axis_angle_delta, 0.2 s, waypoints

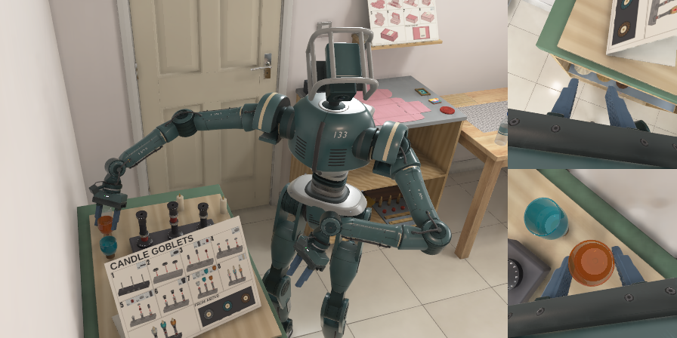R 498 -638 926, 49 6 -87, 14 -99 0, 57. L 456 73 974, 40 -30 -87, -59 -81 1, 42. Base. Camera 1506 424 2115, -75 -36 -56, -45 89 3

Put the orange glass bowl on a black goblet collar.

right position: -1.4 0.9 3.4; rotation: 0.04 -0.01 1.00 2.2; gripper: 5.1
left position: 0.0 0.0 0.0; rotation: 0.74 0.24 0.63 0.1
base: 0.0 0.0 0.0
